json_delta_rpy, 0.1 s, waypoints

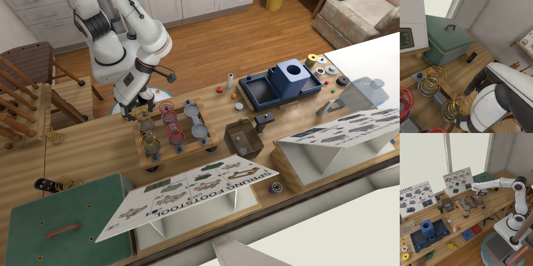R 552 85 194, -1 -3 -100, 23 -97 3, 36, tips 21 26 177, 21 103 178, 9 64 89, -14 60 80, -31 59 73. Base. Camera 1019 174 798, -44 14 -89, 35 93 -2

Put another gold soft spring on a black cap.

{"arm": {"position": {"x": 0.0, "y": 0.0, "z": -3.8}, "grip": 0.25, "thumb": {"thumb_x": 0.0, "thumb_y": -0.1, "thumb_z": 0.0}, "index": {"index_x": 0.0, "index_y": 0.1, "index_z": 0.0}, "middle": {"middle_x": 0.0, "middle_y": -0.6, "middle_z": 0.3}, "ring": {"ring_x": 0.5, "ring_y": -1.2, "ring_z": 0.8}, "little": {"little_x": 0.9, "little_y": -0.2, "little_z": 0.5}}, "base": {"forward": -0.1, "left": 0.3, "turn_left": 0.0}}
